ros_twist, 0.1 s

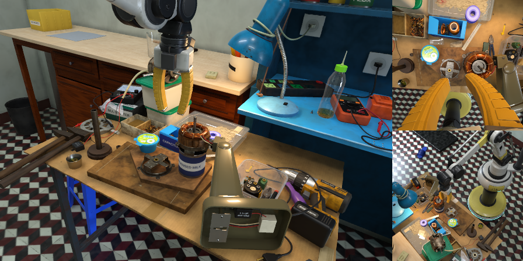R 429 -449 233, 3 1 -100, -49 -87 -2, 35. Camera -196 -328 533, 83 -26 -49, -26 -96 6

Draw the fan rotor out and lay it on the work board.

twist: {linear: {x: -0.060, y: -0.170, z: 0.047}, angular: {x: 0.04, y: 0.10, z: -0.24}}
gripper: {position: 0.034}
